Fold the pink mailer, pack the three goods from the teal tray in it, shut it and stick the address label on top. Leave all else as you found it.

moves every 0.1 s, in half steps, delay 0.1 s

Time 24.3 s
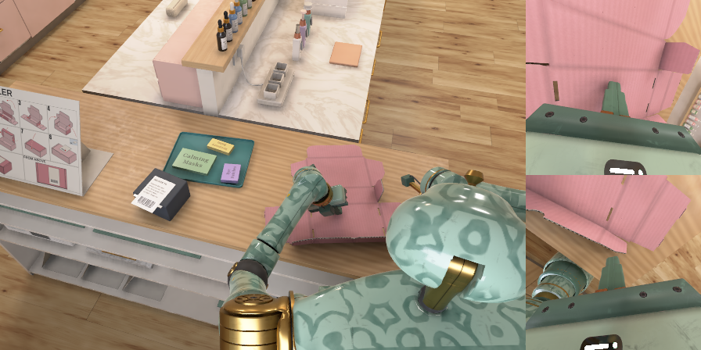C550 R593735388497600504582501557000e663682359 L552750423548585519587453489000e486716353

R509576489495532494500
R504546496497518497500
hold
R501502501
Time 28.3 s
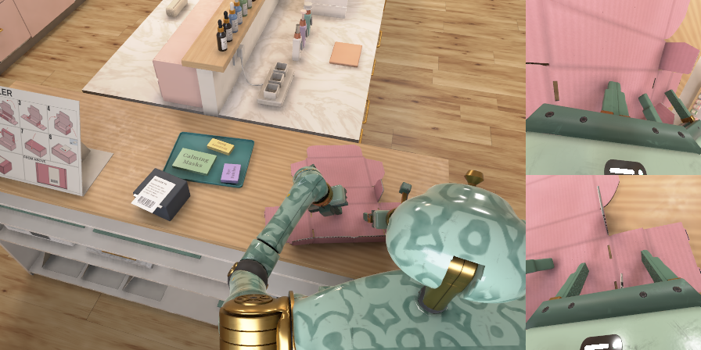C550 R582748420500577563600500500095e650693363 L552750423548585520587453489000e486716353

R499514517
R500516508 L499526499
R500520503 L499514499
R501524501 L499494499
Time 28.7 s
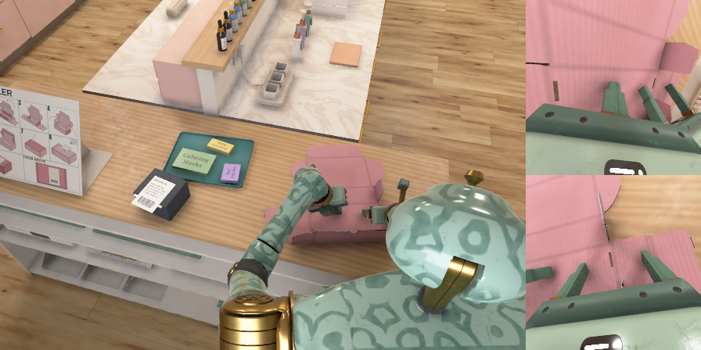C550 R582749423499577563600500501094e649694363 L552749423548585520588453489000e486716353

L500470497
L500450500
R501524501 L500466503
L500490503
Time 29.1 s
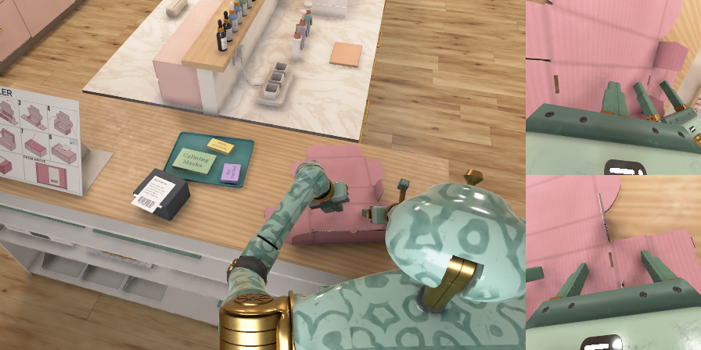C550 R581749423499577563600500501094e649694363 L552742422547586519588454490000e485714355

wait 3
L500502503
L500504506
R501524501
hold
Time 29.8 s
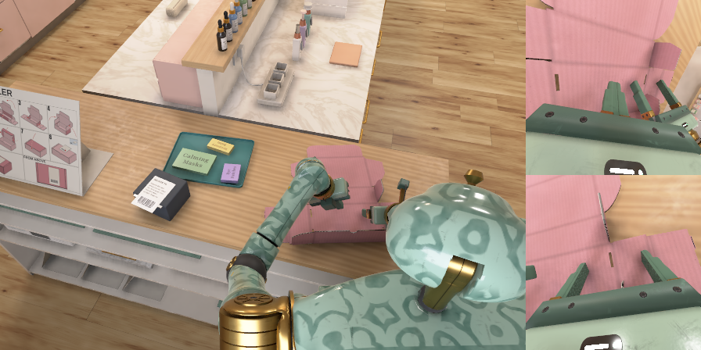C550 R581749423499577563600500501094e649694363 L552742423547586519588454490000e485714355

hold
L471500513501496510500
L438500524502494520500
L416502530500494527500
